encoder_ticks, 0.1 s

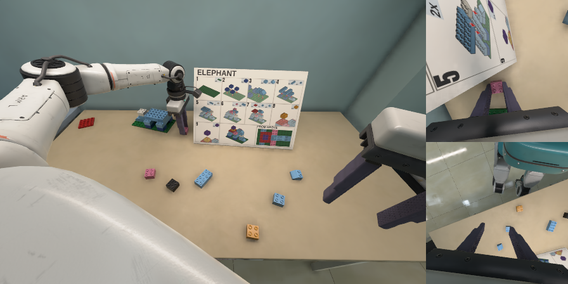R joints 108 37 -82 117 -69 99 -97, 350 -120 233, 0 0 -100, 0 100 0, 70. L joints 88 54 -102 70 -86 77 -55, 535 424 20, 0 0 -100, -94 -34 0, 30. Torso joints 290. Base. Head 30 47. Camera 139 40 499, 60 34 -73, 50 -87 0
3275,2467,1111,3384,1268,3176,948,70,3051,2665,892,2839,1067,2927,1420,30,290,0,0,2048,2390,2578

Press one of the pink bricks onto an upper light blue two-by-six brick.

3275,2467,1111,3384,1267,3176,948,70,3056,2667,893,2842,1067,2933,1421,0,290,0,0,2048,2389,2578
